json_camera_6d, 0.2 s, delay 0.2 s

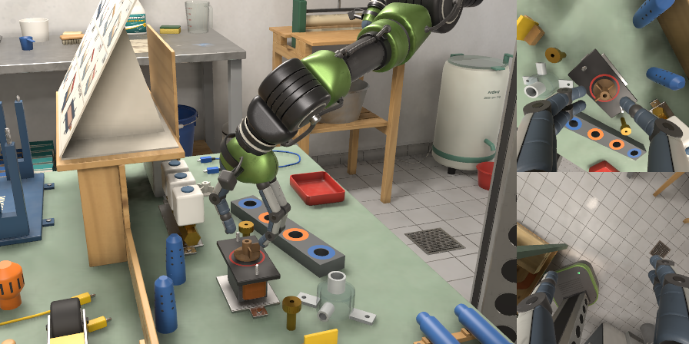R 331 -358 1803, -14 86 49, 51 -36 78, 126, tips 0 -75 146, 12 74 147, -12 74 147. L -15 89 893, 0 92 40, -89 -18 43, 47, tips 0 33 146, 12 -32 147, -12 -32 147. Base. Camera 548, 1 -92 -39
{"right": {"position": [0.331, -0.358, 1.803], "rotation": [-0.849, -0.357, 0.391, 0.511, -0.358, 0.782], "gripper": 0.126, "thumb": [0.000, -0.075, 0.146], "index": [0.012, 0.074, 0.147], "middle": [-0.012, 0.074, 0.147]}, "left": {"position": [-0.015, 0.089, 0.893], "rotation": [-0.465, 0.350, -0.813, -0.885, -0.185, 0.427], "gripper": 0.047, "thumb": [0.000, 0.033, 0.146], "index": [0.012, -0.032, 0.147], "middle": [-0.012, -0.032, 0.147]}, "base": [0.000, 0.000, 0.000]}

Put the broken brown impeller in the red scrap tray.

{"right": {"position": [0.330, -0.358, 1.803], "rotation": [-0.848, -0.357, 0.390, 0.511, -0.359, 0.781], "gripper": 0.126, "thumb": [0.000, -0.075, 0.146], "index": [0.012, 0.074, 0.147], "middle": [-0.012, 0.074, 0.147]}, "left": {"position": [-0.015, 0.099, 0.897], "rotation": [-0.458, 0.348, -0.818, -0.889, -0.182, 0.421], "gripper": 0.038, "thumb": [0.000, 0.028, 0.146], "index": [0.012, -0.027, 0.147], "middle": [-0.012, -0.026, 0.147]}, "base": [0.000, 0.000, 0.000]}
